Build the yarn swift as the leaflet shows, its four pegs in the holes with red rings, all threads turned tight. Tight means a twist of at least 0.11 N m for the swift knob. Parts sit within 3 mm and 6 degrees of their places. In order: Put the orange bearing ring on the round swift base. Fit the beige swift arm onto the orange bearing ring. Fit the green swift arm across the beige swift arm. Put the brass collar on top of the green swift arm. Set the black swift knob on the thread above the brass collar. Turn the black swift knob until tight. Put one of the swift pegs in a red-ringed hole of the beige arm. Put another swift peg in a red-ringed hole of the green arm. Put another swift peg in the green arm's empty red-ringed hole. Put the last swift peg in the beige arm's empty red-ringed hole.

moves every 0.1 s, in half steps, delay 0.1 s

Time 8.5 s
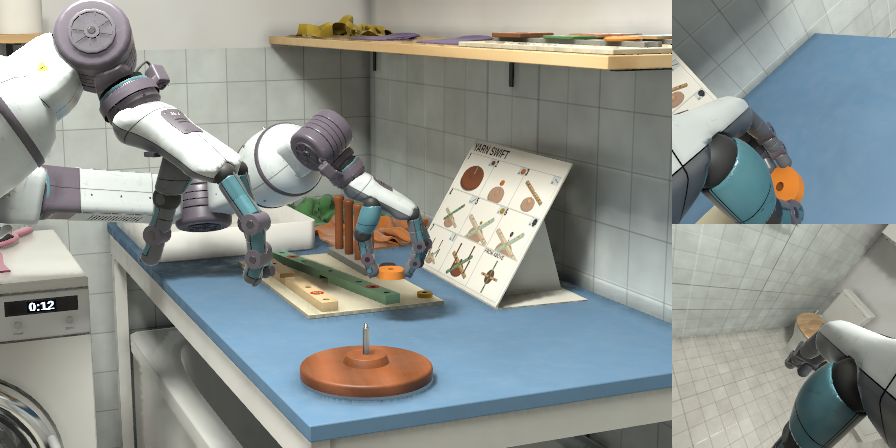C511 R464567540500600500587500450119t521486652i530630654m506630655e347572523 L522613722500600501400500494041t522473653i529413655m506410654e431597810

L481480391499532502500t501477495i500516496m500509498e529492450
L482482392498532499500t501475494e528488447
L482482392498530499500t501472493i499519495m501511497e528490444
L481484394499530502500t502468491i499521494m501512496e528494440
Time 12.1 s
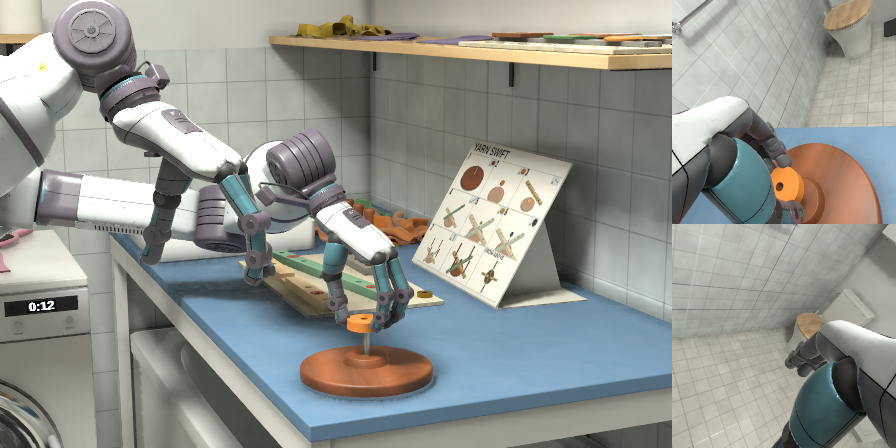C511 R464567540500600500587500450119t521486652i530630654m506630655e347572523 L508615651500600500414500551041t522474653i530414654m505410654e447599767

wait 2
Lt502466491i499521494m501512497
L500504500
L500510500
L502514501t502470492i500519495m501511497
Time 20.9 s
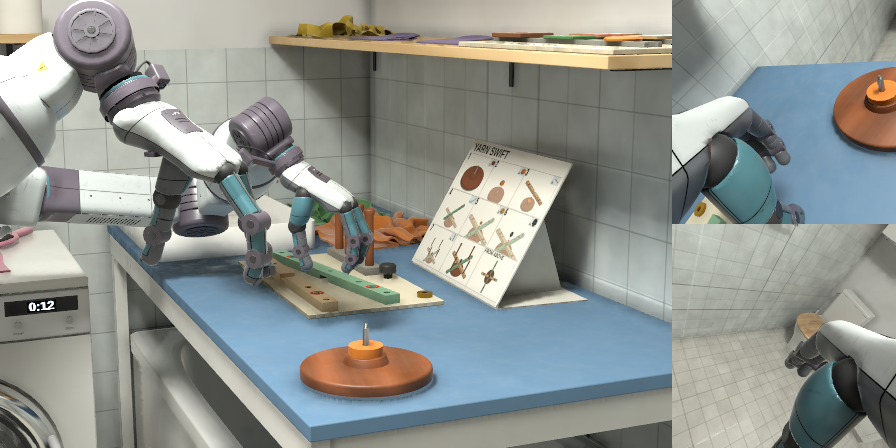C511 R464567540500600500587500450119t521486652i530630654m506630655e347572523 L494607712501600499402501521050t522477653i530407655m506406654e429600813

L473504611501476503500e438492577
L473504611501476503500e436494573
L473504611502478501500e433494569
L474502609502478501500e432488568
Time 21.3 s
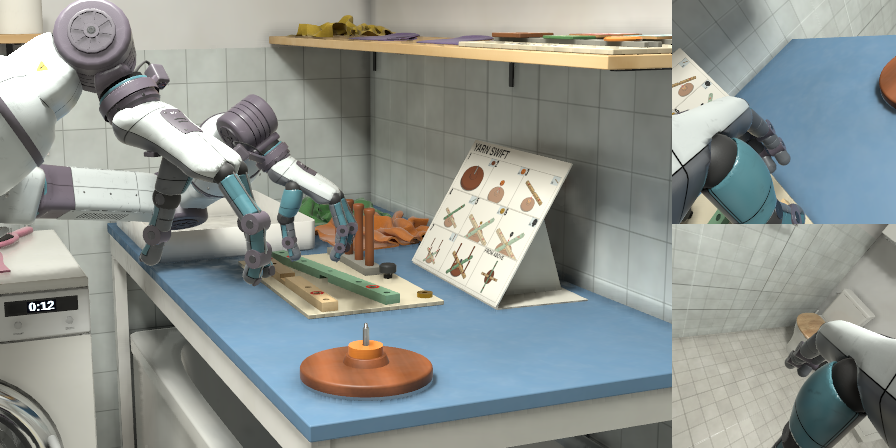C511 R464567540500600500587500450119t521486652i530630654m506630655e347571523 L489608735500600499400500504050t522477653i530407655m506406654e416599829

L474502609502476501500
L473502611502476501500
L473502611500478500500
L474502609499480502500
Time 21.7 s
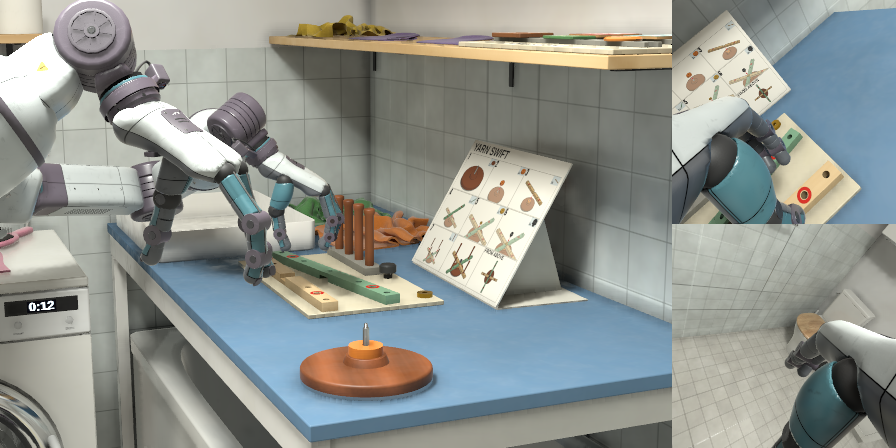C511 R464567540500600500587500450119t521486652i530630654m506630655e347572523 L484608758500600500401500487050t522477653i530407655m506406654e401597843

L474502609501480503500e415476553
L474504609502482501500e410472550
L474502609500486500500e405472547
L473504608500488500500e403472543
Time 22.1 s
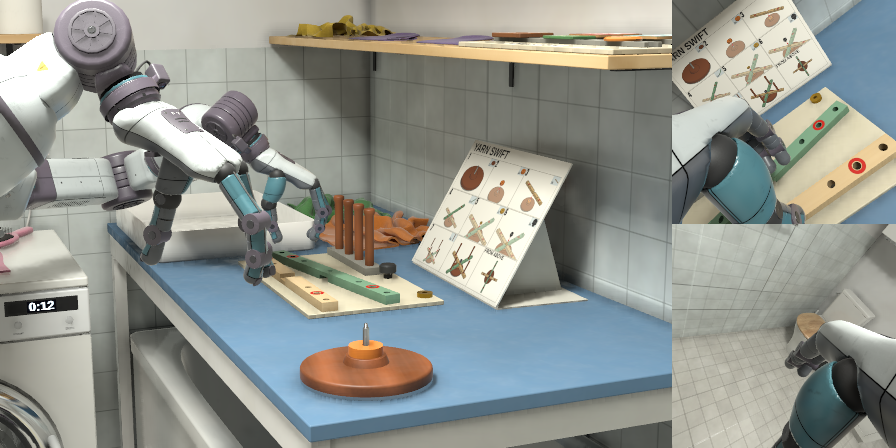C511 R464567540500600500587500450119t521486652i530630654m506630655e347572523 L478609782500600500404500474050t522477653i530407655m506406654e382593855

L475510600502488501500e412470535
L480516584502490501500
L488524554500494500500
L495530527
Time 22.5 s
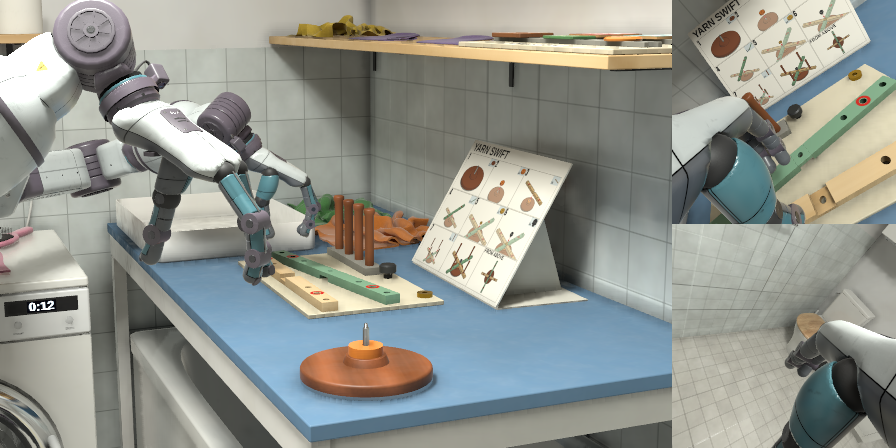C511 R464567540500600500587499450119t521486652i530630654m506630655e347572523 L474611801500600500406499466050t522477653i530407655m506406654e364587863

L498522511
hold
hold
hold
L497514501t500497500i500504500m500503500
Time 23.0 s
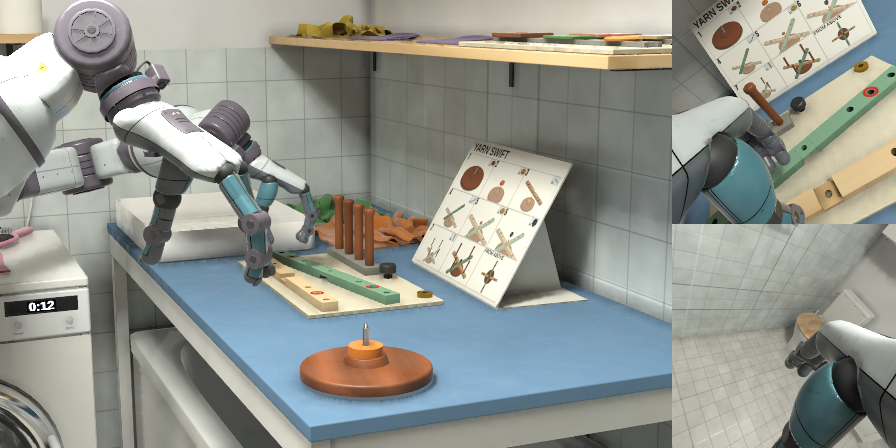C511 R464567540500600500587500450119t521486652i530630654m506630655e347572523 L473615804500600500406500466050t522477653i530407655m506406654e359586864

L497530501500498500500i500503500m500501500
L496546502t500487498i500508498m500504499
L496554502503498499500t499499500i500501500m500502500
L497556501t500496500i500504500m500502500
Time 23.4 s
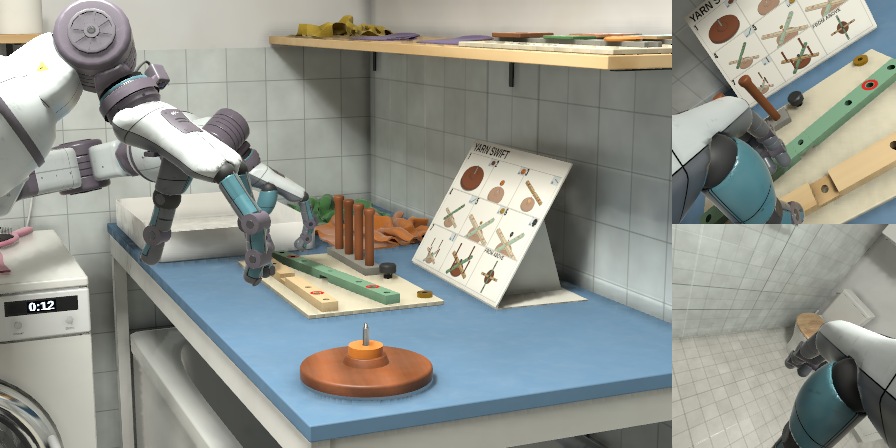C511 R464567540500600500587500450119t521486652i530630654m506630655e347572523 L473620804500600500406500465042t522472653i530412654m506409654e357586864

L500550500t500504501i500498501
L500540500
L500528500
L500514500
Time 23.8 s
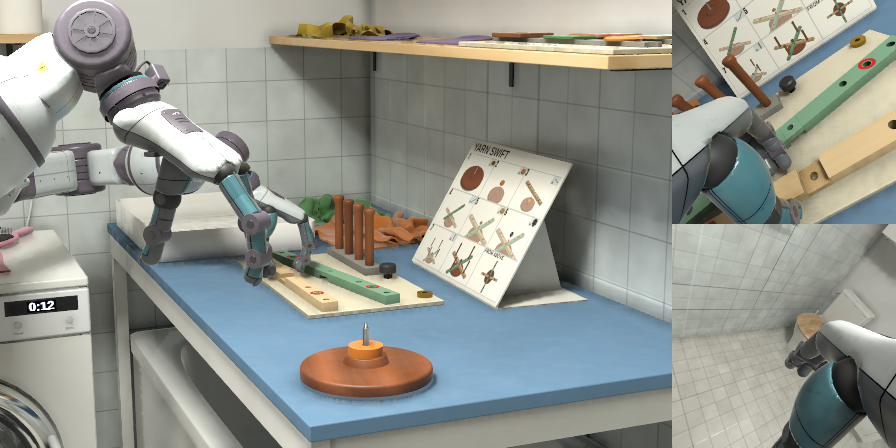C511 R464567540500600500587500450119t521486652i530630654m506630655e347572523 L472631804500600501407500464040t522472653i530412655m506411654e356588864

L500504500
hold
hold
Lt500496500i500504500m500503500
Lt500495500i500505500m500504500
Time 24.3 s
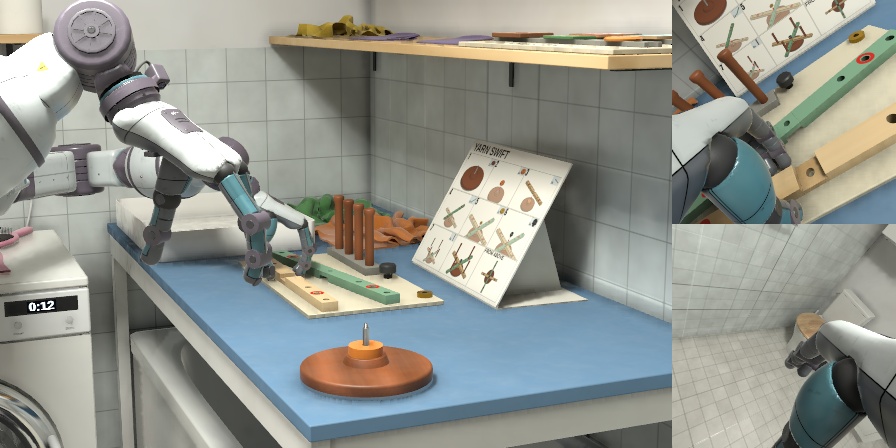C511 R464567540500600500587500450119t521486652i530630654m506630655e347572523 L472633804500600501407500464041t521473653i530412655m506411654e355588864

Lt500495500i500506500m500504500
Lt500496500i500506500m500504500
Lt500496500i500506500m500504500
Lt500501500i500500499m500504501
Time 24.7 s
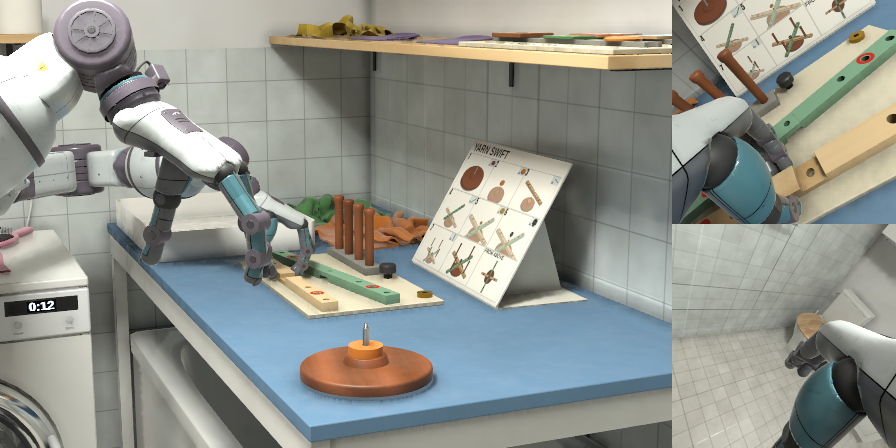C511 R464567540500600500587500450119t521486652i530630654m506630655e347572523 L472632804500600501407500464030t522467653i530418655m506416654e355588864

Lm500504500
Lt500492498i500507498m500501499
Lt502478495i500516497m500504498
Lt503467490i500522494m500508497
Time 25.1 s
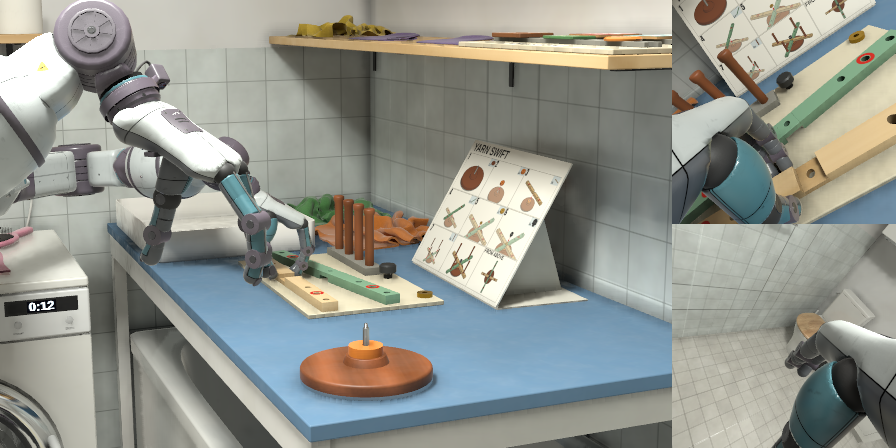C511 R464567540500600500587500450119t521486652i530630654m506630655e347572523 L472632804500600501407500464028t522467653i530419654m506418654e355588864

Lt503466488i500523492m500509496
Lt503466488i499524492m500510496
hold
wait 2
L500482500
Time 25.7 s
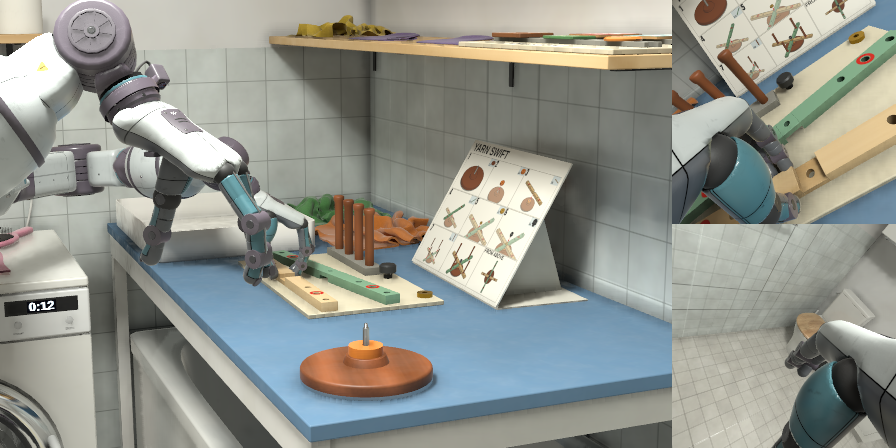C511 R464567540500600500587500450119t521486652i530630654m506630655e347572523 L472632804500600501407500464026t521465653i529420655m506419654e355588864

L501462498
L502438489500500500500
L504426474
L512430446e565512482
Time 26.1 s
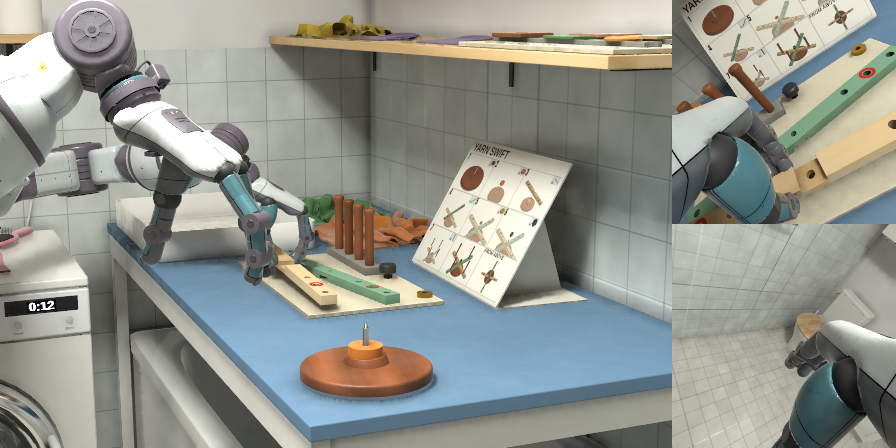C511 R464567540500600500587500450119t521486652i530630654m506630655e348572523 L472623803500600501407500464026t521465653i529420655m505419654e357588864

L521446421e591522472
L527462404e607530461
L528476395e612532452
L526482394e612528445
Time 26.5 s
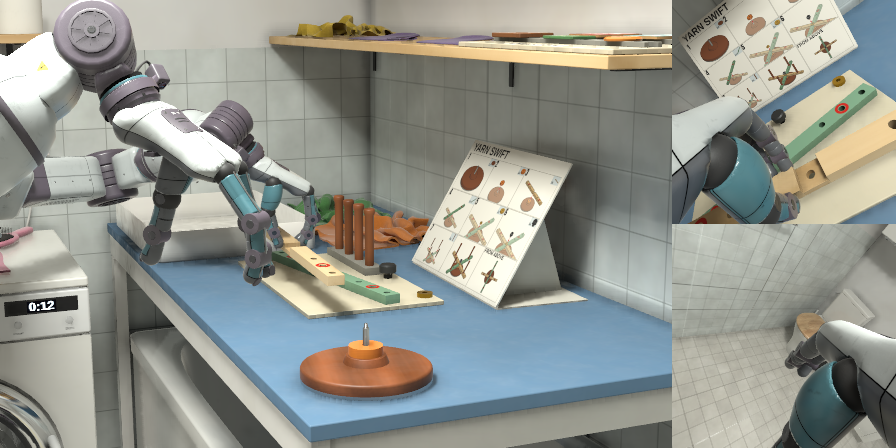C511 R464567540500600500587500450119t521486652i530630654m506630655e347572523 L477613786500600500407500464026t521465653i529420655m505419654e374592859

L526482394500498500500e611522439
L525480395e607516435
L526482394e602506431
L528482395e590476438
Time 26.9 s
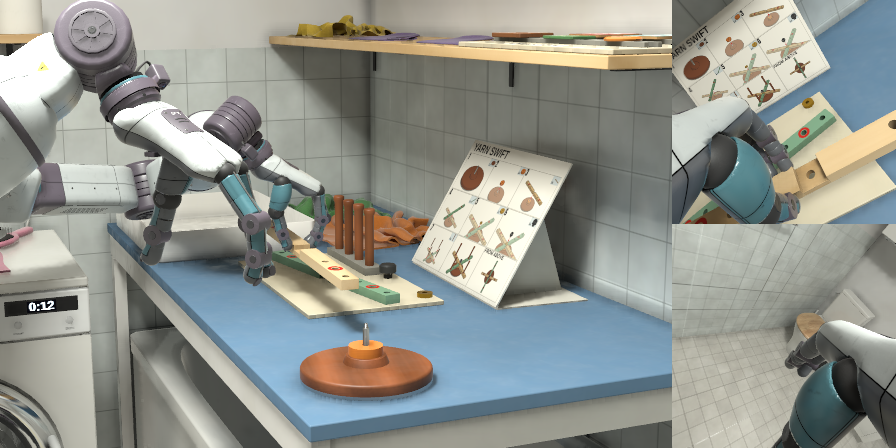C511 R464567540500600500587500450119t521486652i530630654m506630655e347572523 L482609763500600501407500463026t521465653i529420655m505419654e397597846

L528482395t505466488i500525491e579444445
L525480395498500499500e572430446
L523480394e568432441
L525482395e564426436
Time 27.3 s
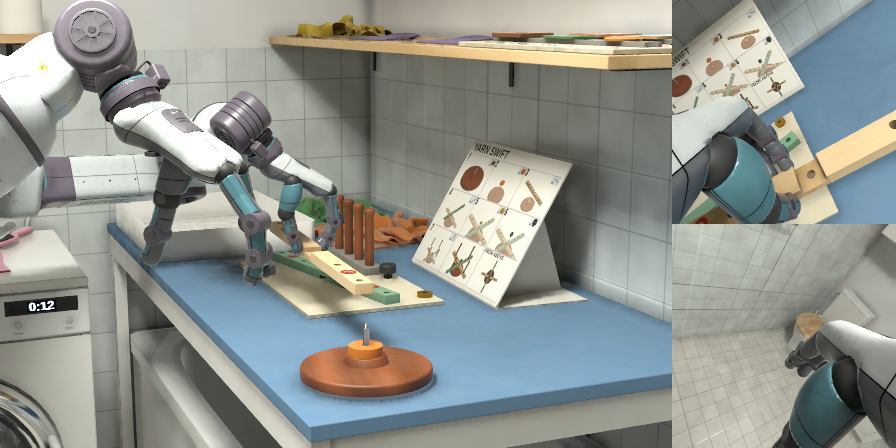C511 R464567540500600500587500450119t521486652i530630654m506630655e348572523 L488606741500600501407500463026t521466653i530420655m506419654e415587833

L527482397e561430429
L527486397e558436423
L525488395e554446421
L525488395e551458419
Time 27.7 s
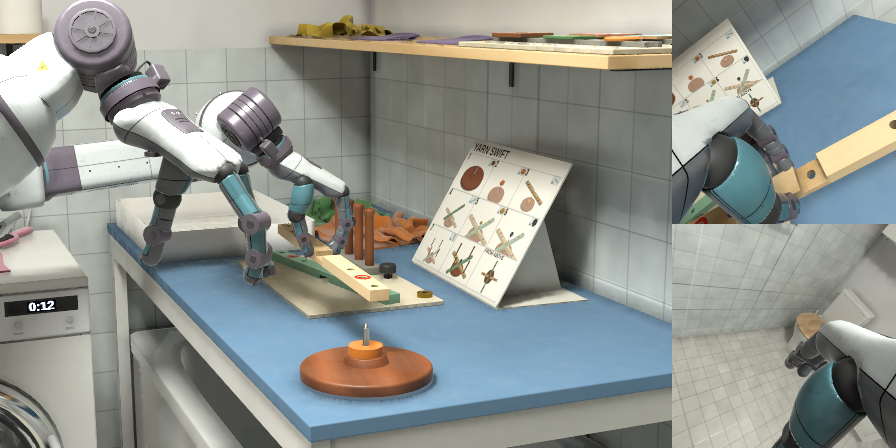C511 R464567540500600500587500450119t521486652i530630654m506630655e347571523 L493603722500600501407500463026t521466653i530420655m506419654e428573817

L525492395e546456415
L526492394e543456409
L525492395498500499500e540470405
L525496395e539490404
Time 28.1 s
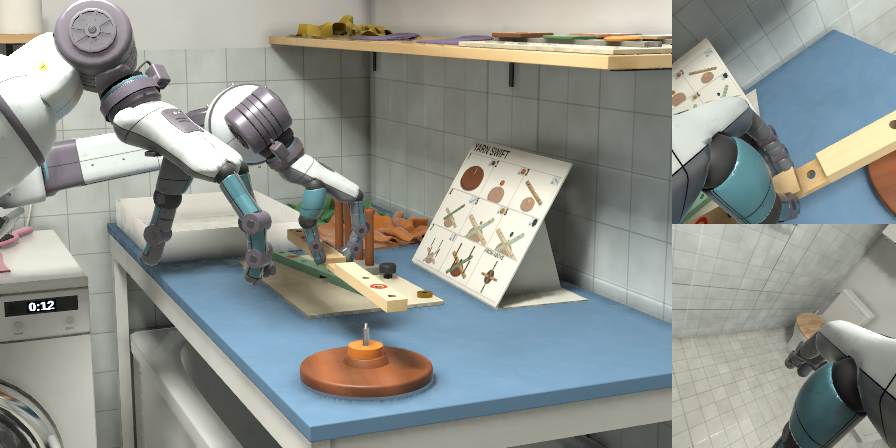C511 R464567540500600500587500450119t521486652i530630654m506630655e347571523 L499601697500600501407500463026t521466653i530420655m506419654e438563798

L528498395e535498402
L526502394e530498403
L524500397e525494400
L521510409e519504413
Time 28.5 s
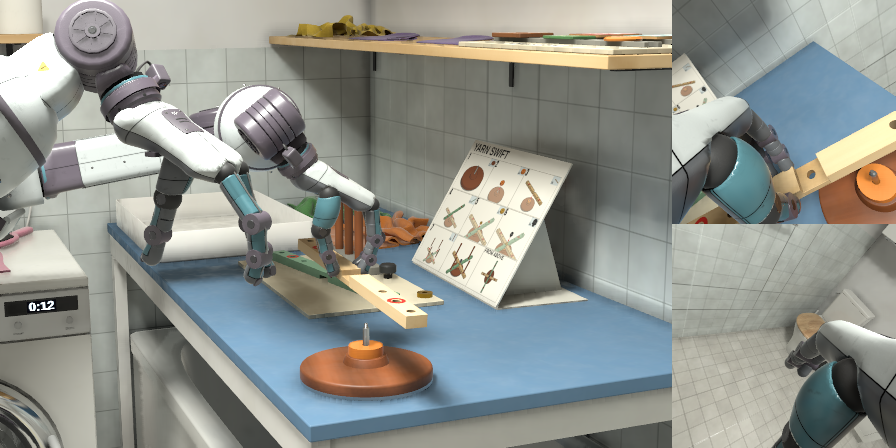C511 R464567540500600500587500450119t521486652i530630654m506630655e348572523 L504601674499600500407499463026t521466653i530420655m506419654e446561777

L519522425e514512429
L511534455e508518460
L506534483e504516486
L502522501
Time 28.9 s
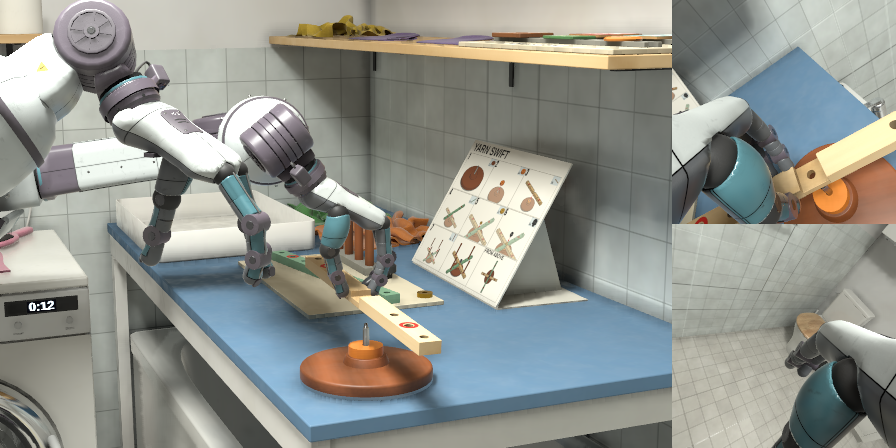C511 R464567540500600500587500450119t521486652i530630654m506630655e347572523 L507606660500600501407500463026t521466653i530420655m506419654e449562761

L499508502
hold
hold
L500500500498500499500
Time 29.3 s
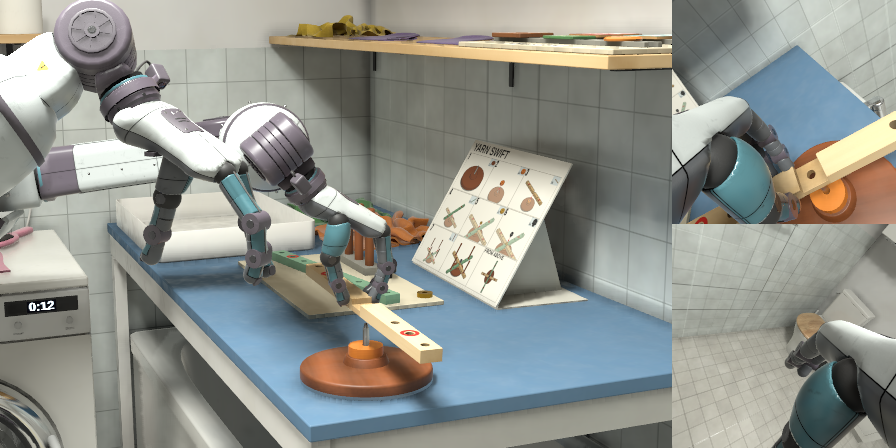C511 R464567540500600500587500450119t521486652i530630654m506630655e347572523 L507608661500600500407500463026t521466653i530420655m506419654e449564761

L499504502497500498500
L498508503496500495500
L498510503
L497510501498500496500
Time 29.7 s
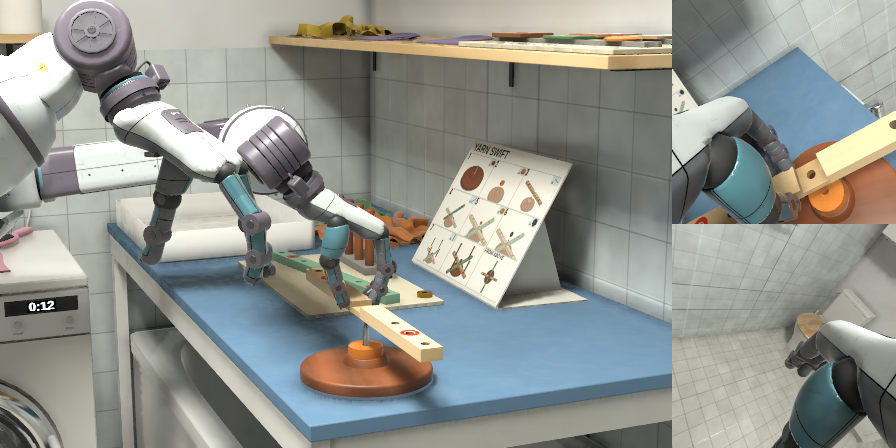C511 R464567540500600500587500450119t521486652i530630654m506630655e347572523 L507610661502600498407502463026t521466653i530420655m506419654e449565762

L497510501498500496500
L497510501
L500510500
L500510500t506466488i499526490m501509497
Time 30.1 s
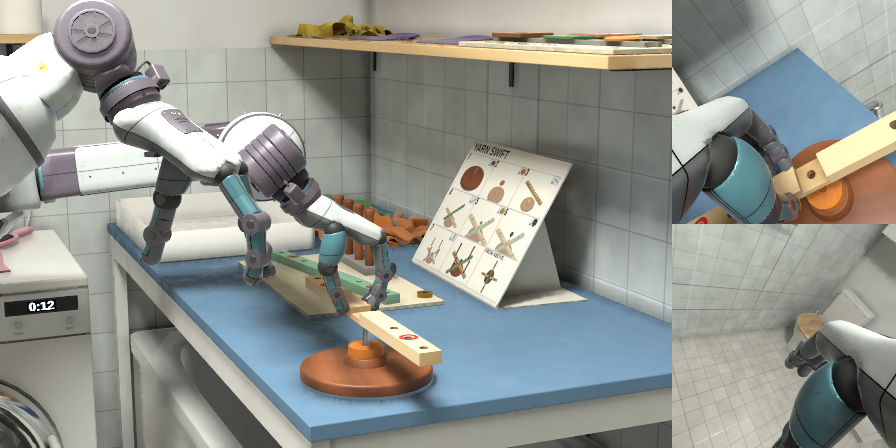C511 R464567540500600500587500450119t521486652i530630654m506630655e347572523 L507612661504600497407503463026t521466653i530420655m506419654e449567764

L500512500
L500512500
L500510500
L500510500
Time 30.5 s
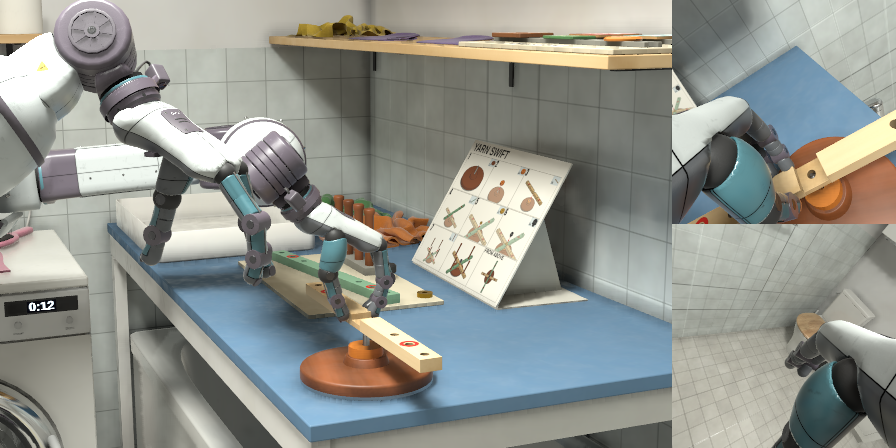C511 R464567540500600500587500450119t521486652i530630654m506630655e347572523 L507615661504600497407503463026t522466653i531420655m506419654e449568764

L500510500
L501514498
L499516497
L498512499e500498500
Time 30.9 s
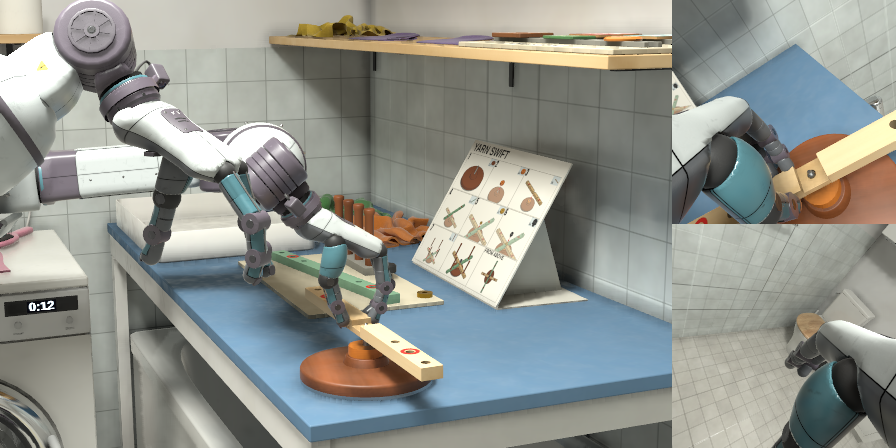C511 R464567540500600500587500450119t521486652i530630654m506630655e347572523 L507617661504600497407503463026t522466653i531420655m506419654e449570764

L498510499
L501508498
L501510498
L499512497
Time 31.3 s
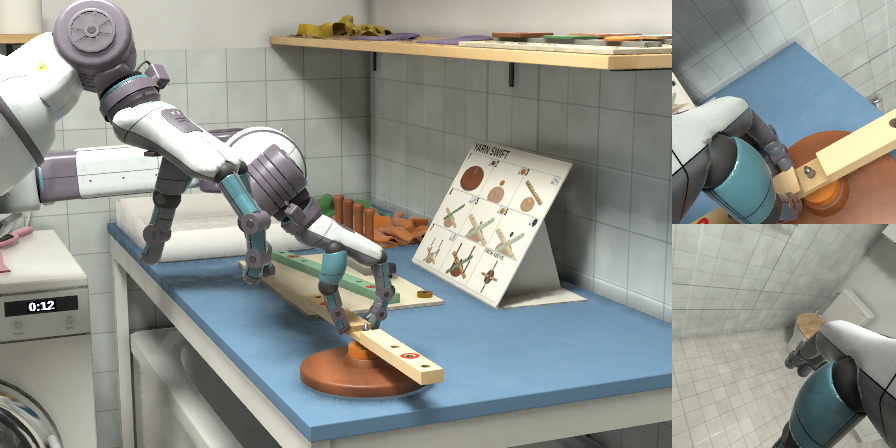C511 R464567540500600500587500450119t521486652i530630654m506630655e347572523 L507619661504600497407503463026t522466653i531420655m506419654e449570764

L498512499
L498510499
L501508498
L500498500
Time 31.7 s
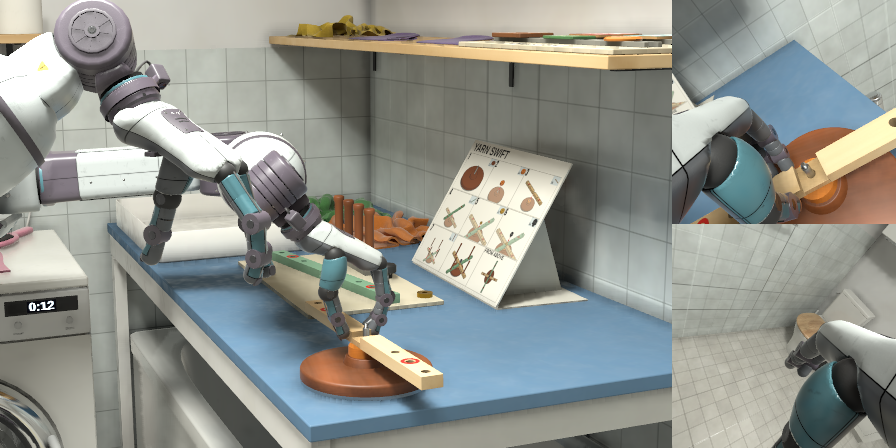C511 R464567540500600500587500450119t521486652i530630654m506630655e347572523 L507621661504600497407503463026t522466653i531420655m506419654e449572764

hold
L501500498
hold
hold
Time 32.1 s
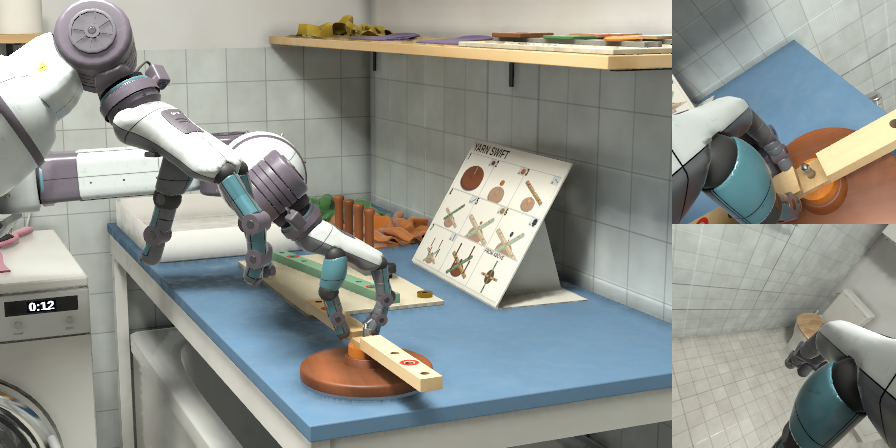C511 R464567540500600500587500450119t521486652i530630654m506630655e347572523 L507621661504600497407503463026t522466653i531420655m506419654e449572764

hold
Lt505471491i499522492m500507498
Lt502488497i499510497m500503499
Lt500501500i500499500m500500499
Lm500499500
hold
Lt501500500i500500499m500499500
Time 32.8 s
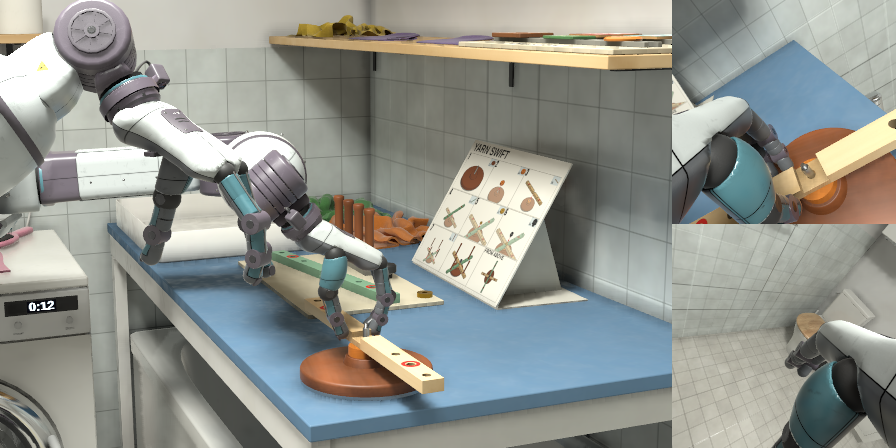C511 R464567540500600500587500450119t521486652i530630654m506630655e347572523 L507621661504600497407503463030t522468654i530418655m506418654e449572764

Lt500502500i500498500m500498500
Lt500505500i500493500m500494500
Lt500507499i500492500m500493500
Lt500504499i500495499
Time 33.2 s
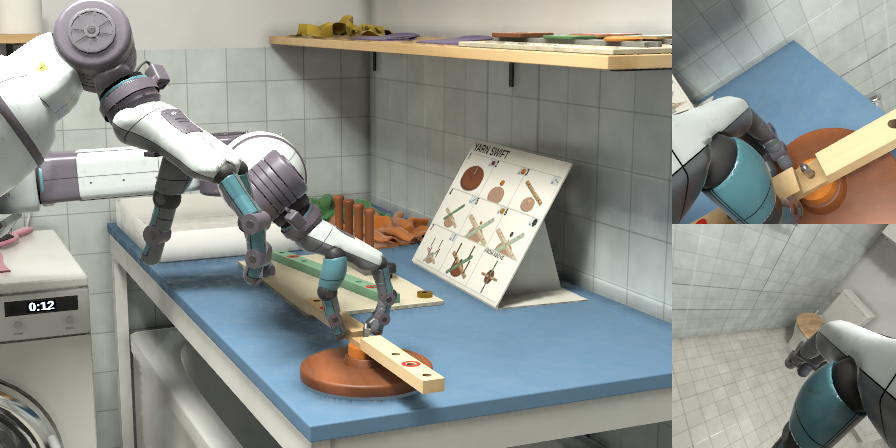C511 R464567540500600500587500450119t521486652i530630654m506630655e347572523 L507621661504600497407503463038t521471654i531413655m506413654e449572764

Lt500501500i499499500m500499500
hold
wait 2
L498482499
L499462502
